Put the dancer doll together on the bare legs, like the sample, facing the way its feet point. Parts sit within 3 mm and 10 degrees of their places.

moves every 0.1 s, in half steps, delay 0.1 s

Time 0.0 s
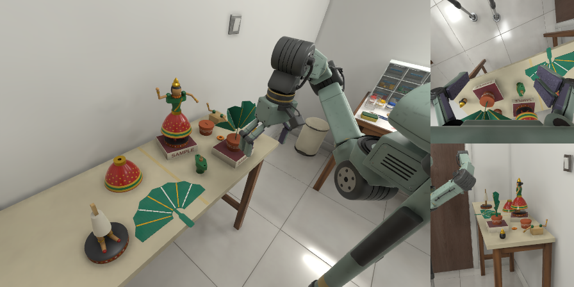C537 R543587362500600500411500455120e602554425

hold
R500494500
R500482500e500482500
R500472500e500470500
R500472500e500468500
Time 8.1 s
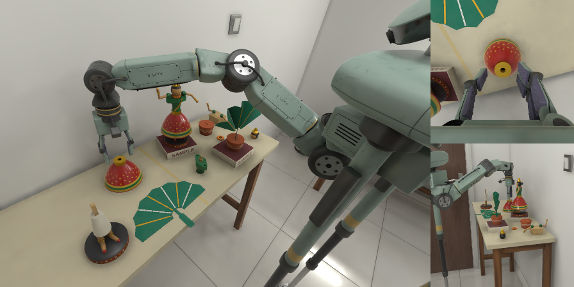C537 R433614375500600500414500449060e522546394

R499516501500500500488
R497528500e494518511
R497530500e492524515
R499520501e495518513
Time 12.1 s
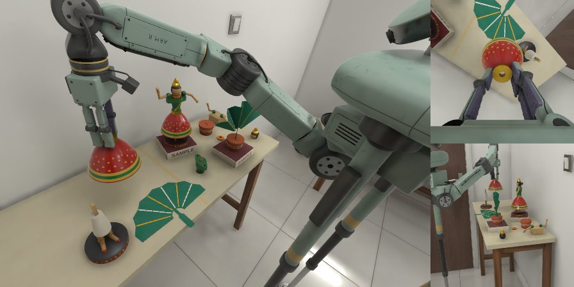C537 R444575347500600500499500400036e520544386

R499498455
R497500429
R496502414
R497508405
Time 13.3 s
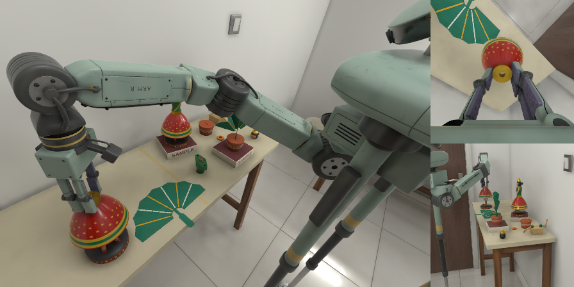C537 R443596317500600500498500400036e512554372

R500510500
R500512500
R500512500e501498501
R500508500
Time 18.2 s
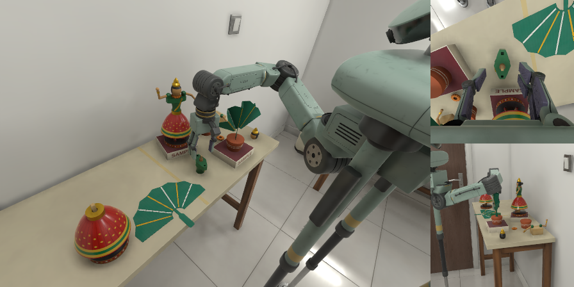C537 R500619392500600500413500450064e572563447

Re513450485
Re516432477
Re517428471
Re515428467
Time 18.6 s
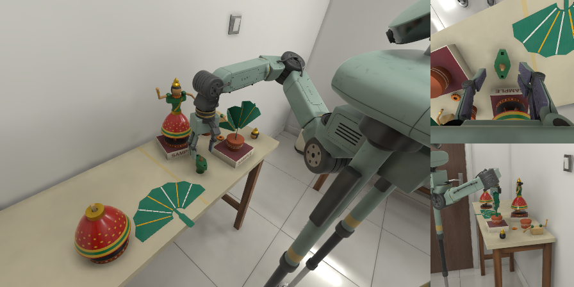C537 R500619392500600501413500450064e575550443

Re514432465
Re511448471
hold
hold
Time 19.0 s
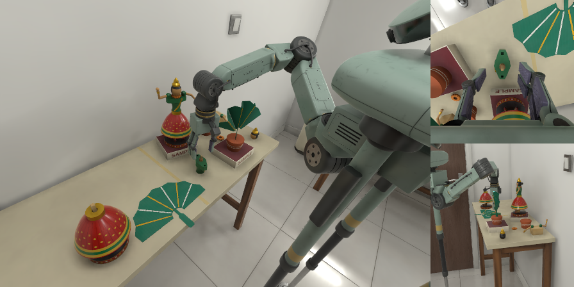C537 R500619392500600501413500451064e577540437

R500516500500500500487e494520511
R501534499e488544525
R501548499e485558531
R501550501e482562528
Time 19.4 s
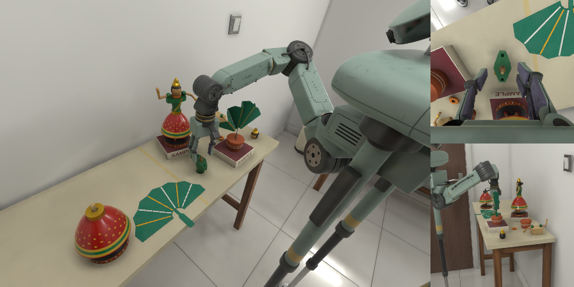C537 R500625392500600500413500451052e575547441

R500540500e488550522
R500524500e491534514
R500512500
hold
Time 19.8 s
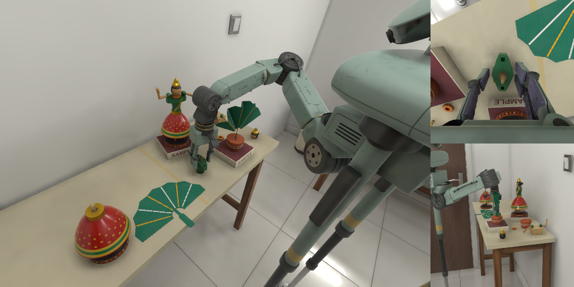C537 R500631392500600500413500450051e573555444

hold
R500498500500500500482
hold
hold
hold
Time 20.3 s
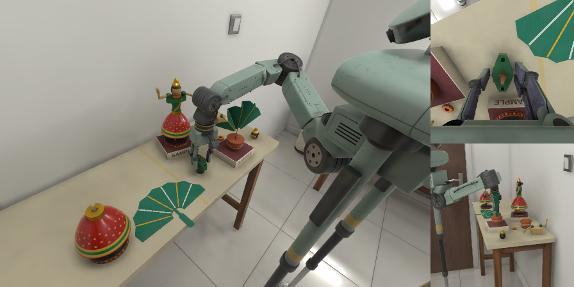C537 R500631392500600500413500450042e573555444

hold
hold
R500500500500500500492
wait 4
R499482499500502500500e498512504
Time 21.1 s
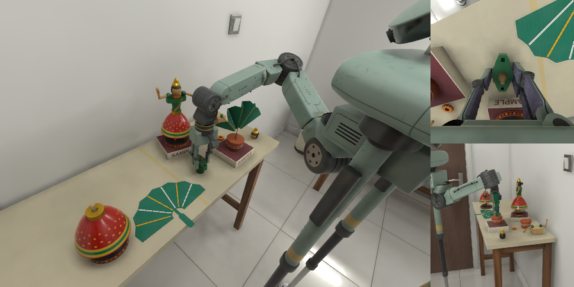C537 R500631392500600501413500450040e573555444

R495462491500504500500e491526508
R477448469499514499500e462530500
R458442446499526499500e433510480
R442442426500534500500e408504465
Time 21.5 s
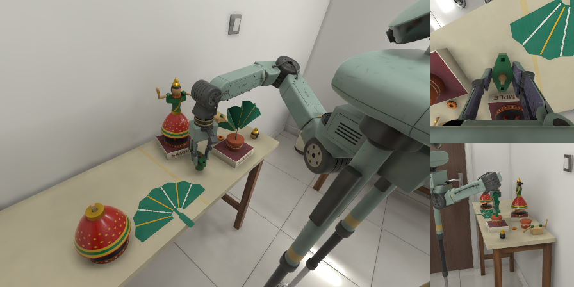C537 R497622388500600500410500457040e565559444

R435444415501538501500e401488449
R431448408500542500500e402482438
R431450408500542500500e405490433
R431452408499542501500e412488426
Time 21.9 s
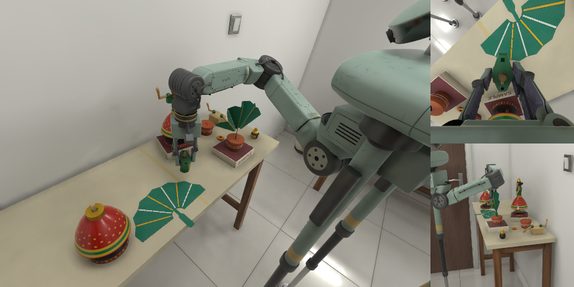C537 R483610370501600500401501485040e544557431

R433452410500542503500
R433452410501542501500
R431450411500542503500e433484407
R431452411500542503500e433500404
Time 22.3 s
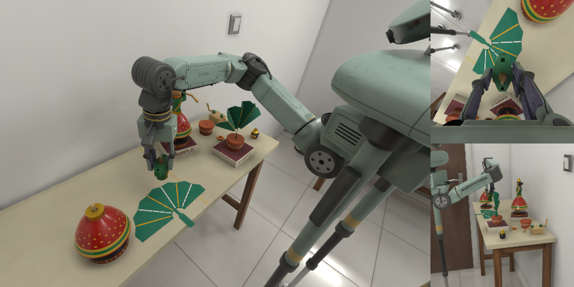C537 R469600350501600501401501516040e528552412

R431452411500542503500e440496394
R431452411500542503500
R433454412500540503500
R437462417500538503500
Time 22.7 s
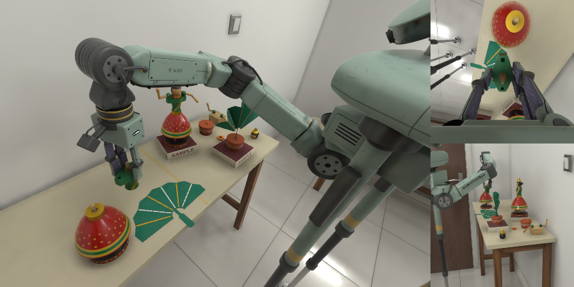C537 R454589331501600500411500546040e517551387

R442472426500534503500
R459492450500524503500
R476508474501514501500
R489512494501506501500
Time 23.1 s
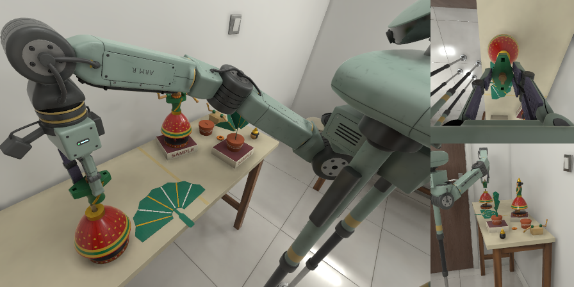C537 R444585317500600500423500564040e513552368

R496504498
hold
hold
hold
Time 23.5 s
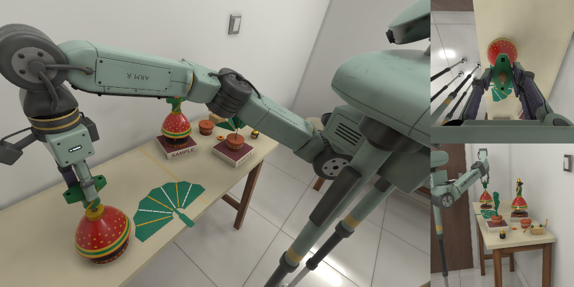C537 R443586317500600501424500565040e513552367

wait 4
R500504500
R500508500
R500510500
R500512500
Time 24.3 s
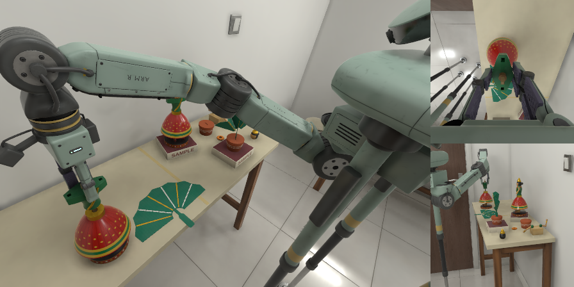C537 R443588317500600501424500565040e513552368

R500518500
R500524500
R500524500
R500516500
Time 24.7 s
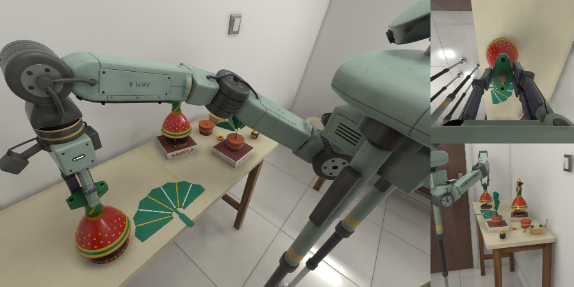C537 R443592317500600501424500565040e512554370

R500508500
R500504500
hold
hold
R500500500500500500511
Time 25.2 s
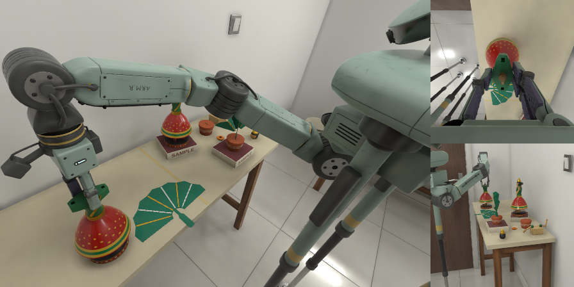C537 R443593317500600501424500565040e512554370

hold
hold
hold
hold
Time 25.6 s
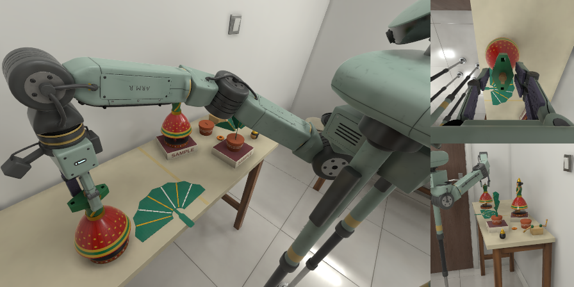C537 R443593317500600501424500565051e512554370

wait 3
R500480500
R503462506500500500487
R520454531500508500500
R539464560500518500500
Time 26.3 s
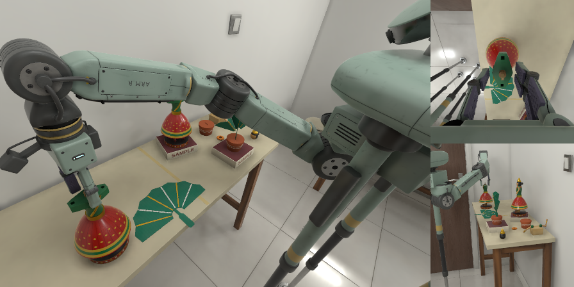C537 R444588318500600501424500565050e513551372

R555484588501526501500
R565504600500528500500
R569518607500530500500e550498634
R571520609500532500500e555510627
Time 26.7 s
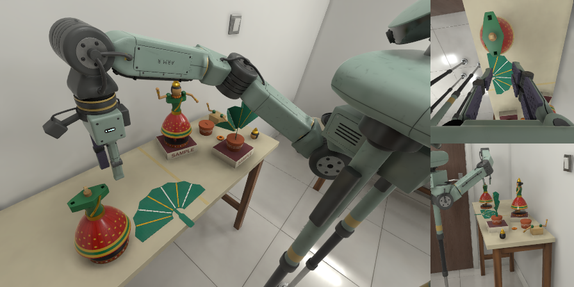C537 R456586336499600501438498578038e523547398

R571520609501532499500e565508614
R571520609501532499500
R571522609500532497500
R569522610499532499500
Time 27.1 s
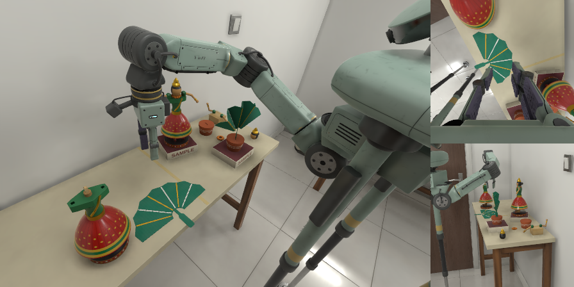C537 R471590359498600502458497591038e539548421

R566522610500532500500
R565520612501532499500
R562520611501532499500
R561522616500532500500
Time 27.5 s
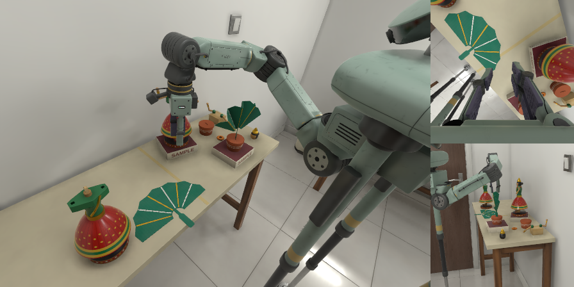C537 R485594383498600502480497598038e560550437

R555522615500532500500
R552520615500530500500
R551522619501532499500
R548520619501532499500
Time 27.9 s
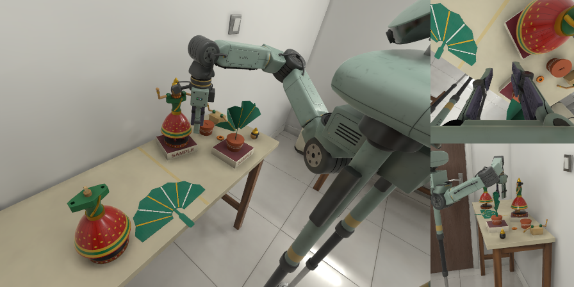C537 R497599408498600502503498600038e581554445

R544520618501530501500e574524518
R539520619501530501500e569526515
R539520619501532501500
R539520619501530501500
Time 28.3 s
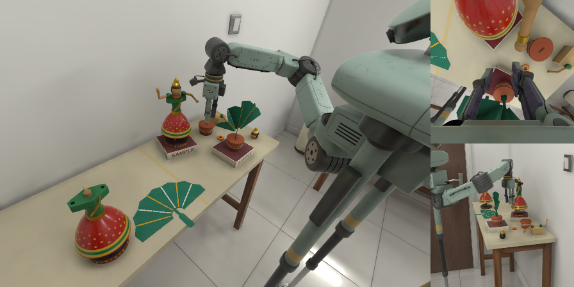C537 R506603433497600503527498596038e597559449

R538520620501530501500
R536522622500532500500
R536524622501532501500
R538524618501530501500e526504498
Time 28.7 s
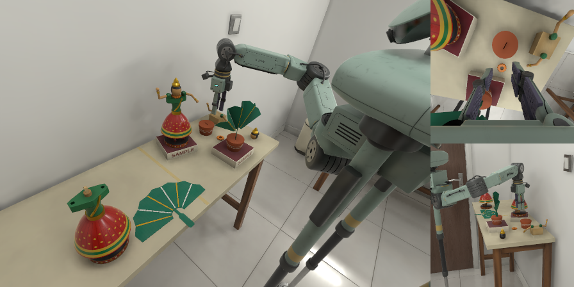C537 R514608459497600503548499588038e605563449

R534526607501528501500
R529530596501524501500
R517532563503516500500
R507530531503508500500
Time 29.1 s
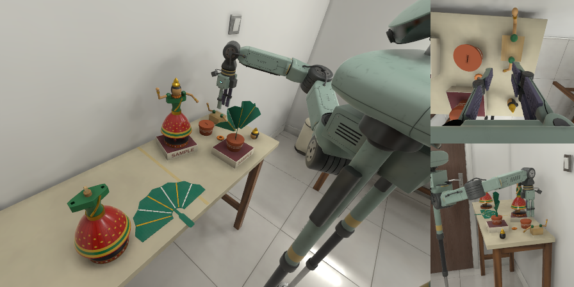C537 R522614481497600503564499577038e608565450

R501518510
hold
hold
hold
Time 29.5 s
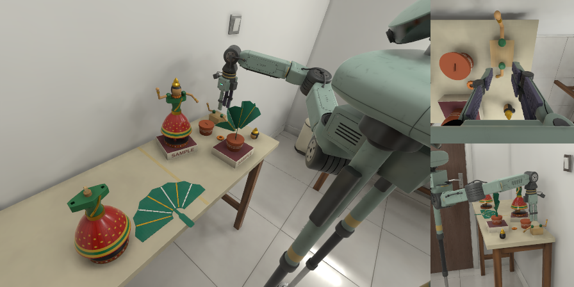C537 R522617484497600504566499576038e608566450

R499500499
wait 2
R500518500500500500489
R500536500500502500500
R500550500
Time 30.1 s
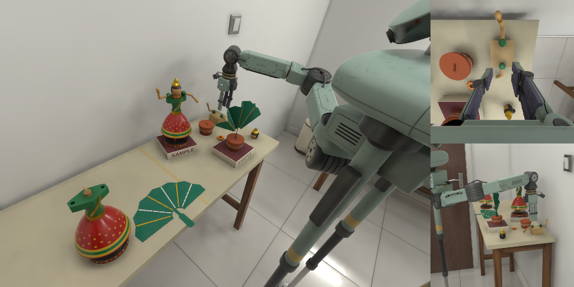C537 R522620483497600504566498576036e609568450

R500552500
R500540500
R500526500
R500512500
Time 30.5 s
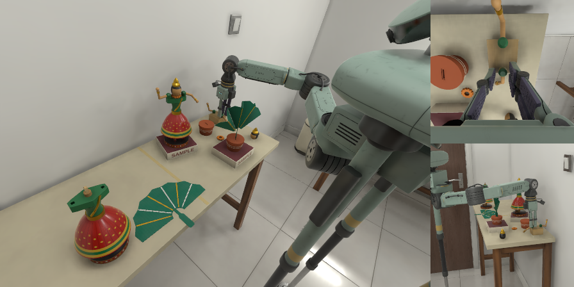C537 R522629483497600504566499575027e609572451

hold
hold
R500500500500500500483
hold
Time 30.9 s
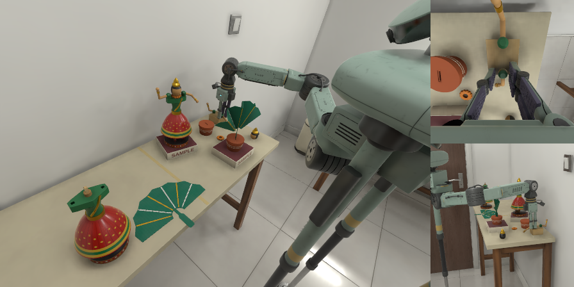C537 R522630483497600504566499575025e609572451

hold
hold
hold
hold
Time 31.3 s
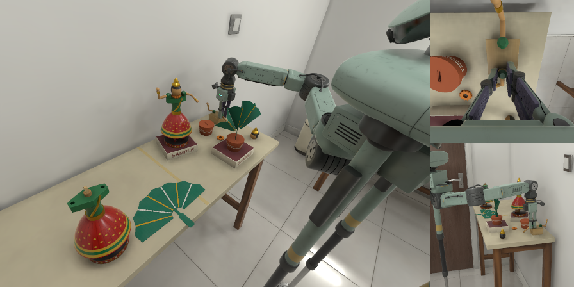C537 R522630483497600504566498575016e609572451

R500500500500500500493
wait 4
R500498500496500498500
R500498500494500497500
R499496501496500498500
R500494500
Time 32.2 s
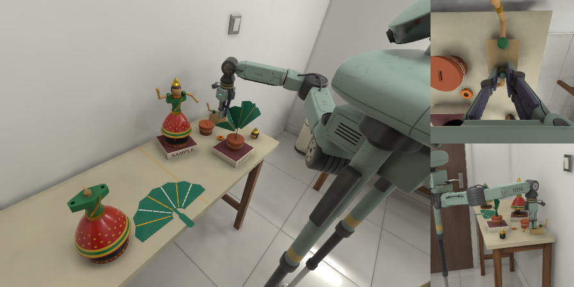C537 R522630484498600502566500575016e608572452

R501490501
R501486501
R500482500
R500482500
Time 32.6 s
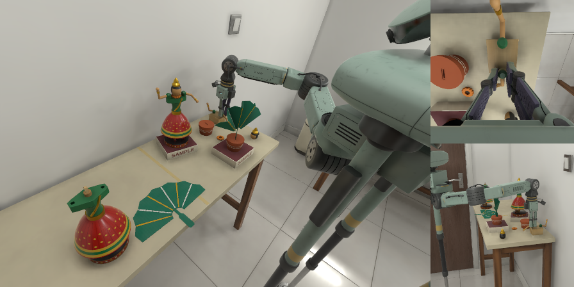C537 R522627484498600502566500575016e608571451

R500488500
R500494500
hold
hold
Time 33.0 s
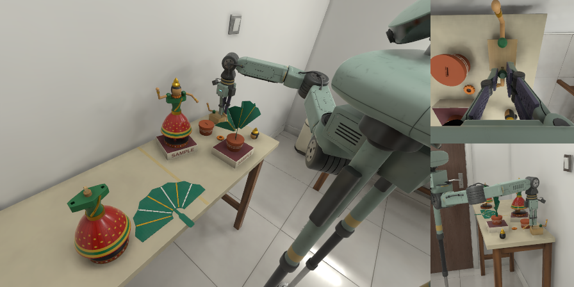C537 R522625484498600502566500575016e608570451

hold
R496484490
R491466473
R483456440500498500500
R475458411
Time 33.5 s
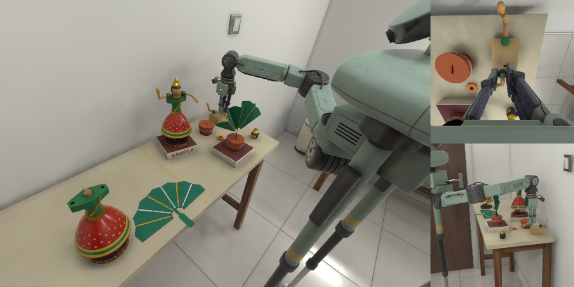C537 R521620479498600502566500575016e607566450

R467464391499498499500
R464466381499498499500
R464470378
R461470375497498500500
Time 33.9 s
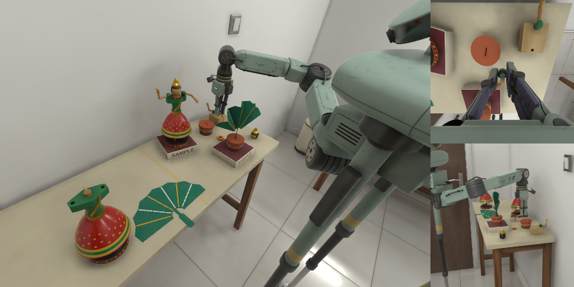C537 R514613456499600502565499576016e604560449

R462472374
R462472377497496500500e449482495
R461472375500494500500e433504502
R459472380500490500500e425504498
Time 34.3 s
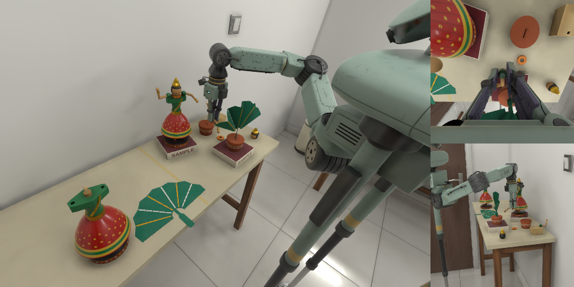C537 R506606430499600502563499577016e592556448

R456474382497486500500
R452472381497480500500
R449472381500474500500
R448472385500468500500e399486465
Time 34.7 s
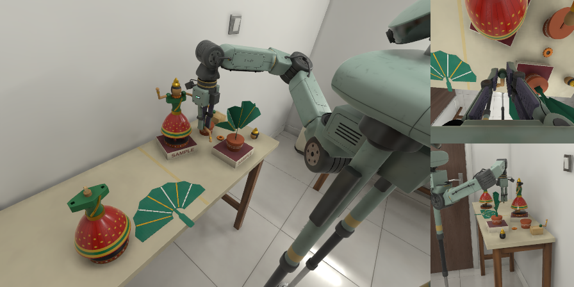C537 R496601404499600502553499585016e574551443

R442470385499462499500e385514464
R441472389499458499500e386518456
R439474390500452500500
R438472391499446501500
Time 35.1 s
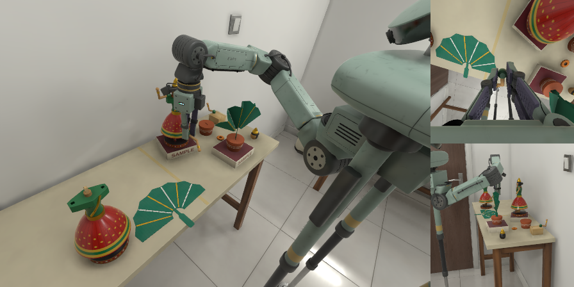C537 R484595380500600501527499596016e550553433

R434472390499440501500
R432474394500438500500
R431472393500438500500
R429472391499438501500
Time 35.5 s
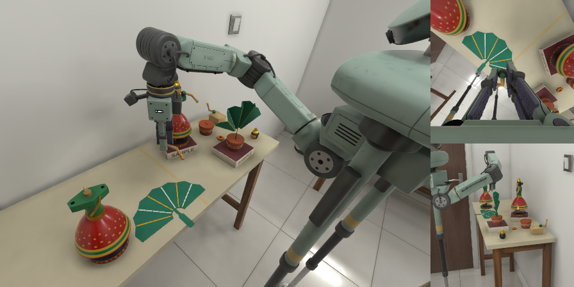C537 R470588356501600501483499598016e529552413

R431474393499436501500
R430476395499436501500
R436482404500442503500
R445490417500452503500
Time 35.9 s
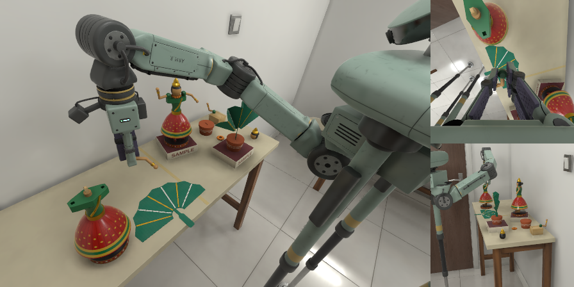C537 R455583334501600500441501580016e516552388

R460504442500466503500
R477514472500482503500
R490512493499492501500
hold
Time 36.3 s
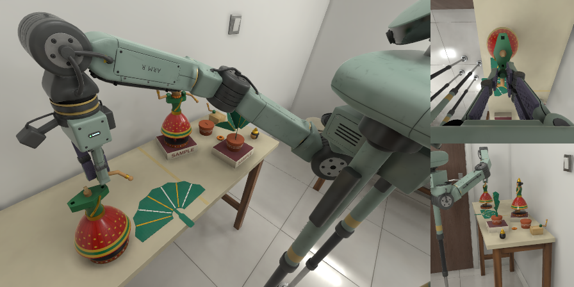C537 R448584323500600501424500565016e513554377

hold
R499500501
hold
hold
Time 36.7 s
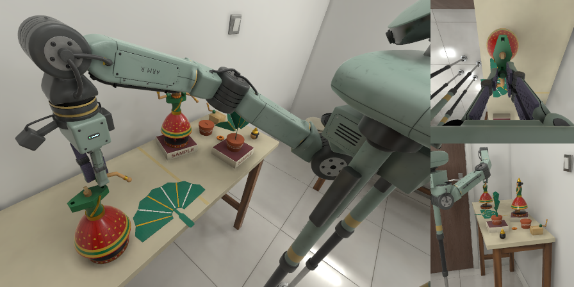C537 R448584323500600500424500565016e513554377

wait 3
R500504500499500501500
R501508499499502501500
R500510500499502501500
R500510500
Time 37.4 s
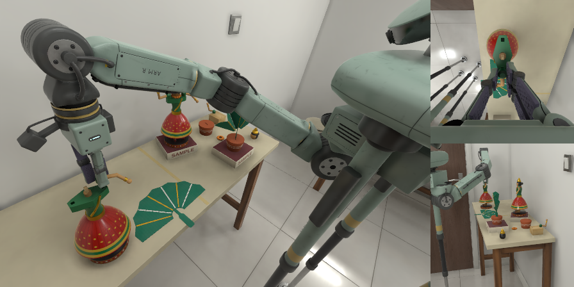C537 R448585322499600499425500566016e513555378

R500510500
R500512500
R500514500
R500514500
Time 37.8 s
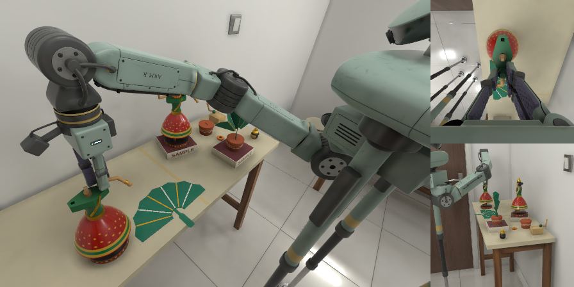C537 R448588323499600499425500566016e513556380

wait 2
R500500500
hold
R500500500500500500511
hold
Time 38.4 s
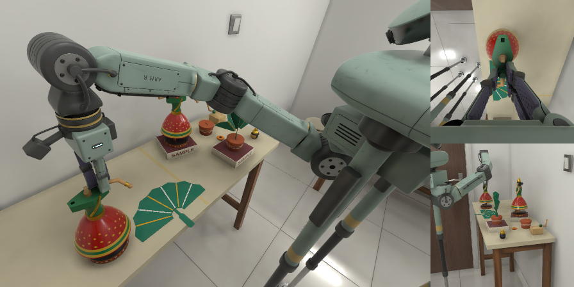C537 R448589322499600499425500566016e512556380

R500498500
hold
hold
hold
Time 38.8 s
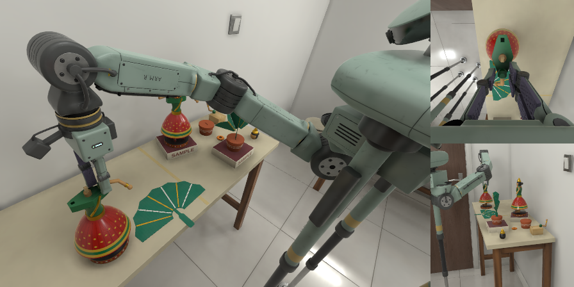C537 R448589322499600499425500566027e513556380

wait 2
R500480500
R505462506500500500511
R534462525501508501500
R566476554501518501500
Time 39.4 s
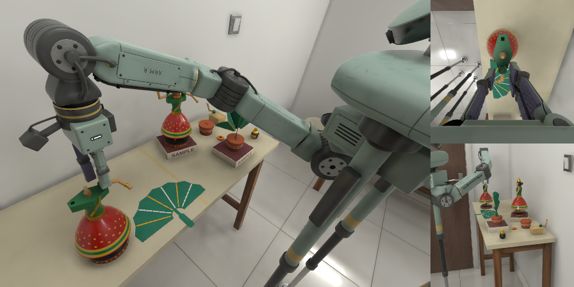C537 R451583324499600500426499567033e514553382

R588494571501524501500
R597508579500526500500
R599518586501530499500
R594520593501530499500
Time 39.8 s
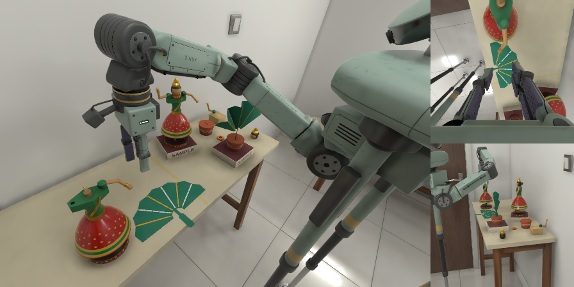C537 R470584341497600501440498580038e526550407

R584522600501530499500
R575522605501532501500
R565522612501532501500
R555522615501532499500
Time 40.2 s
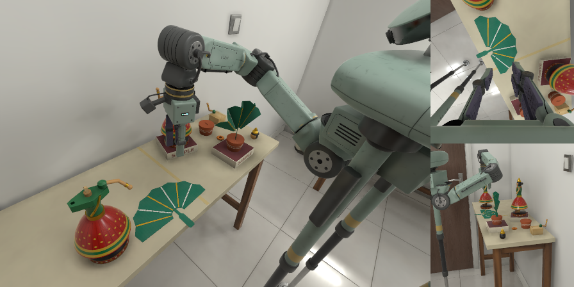C537 R486588363495600502460496592038e545551428

R548524622501532499500
R538522623501532501500
R531522624501532501500
R525522624501532501500
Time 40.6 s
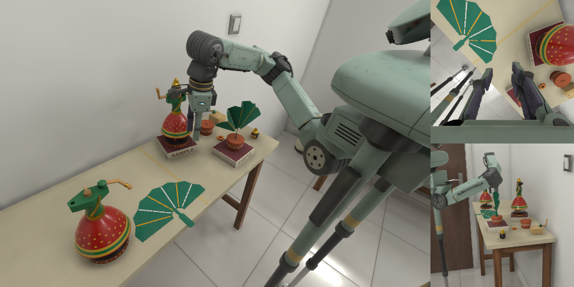C537 R495593389494600504483495598038e565556442

R522522627501532501500
R521522625501530501500
R519522627503530503500
R520522628501532504500e567530520
